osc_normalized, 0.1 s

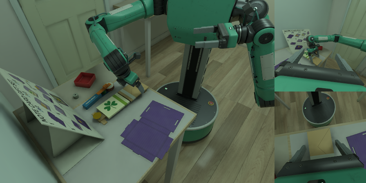R 563 -143 45, -41 9 -91, 22 98 -1, 104. L 460 92 297, 33 -94 -13, -94 -33 -3, 110. Base. Camera 1088 213 598, -61 -39 -68, -50 86 -5

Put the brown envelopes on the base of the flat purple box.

[0.001, -0.006, -0.036, 0.000, 0.003, -0.007, -0.89, 0.000, 0.000, 0.000, 0.000, 0.000, 0.000, -1.00, 0.000, 0.000, 0.000]
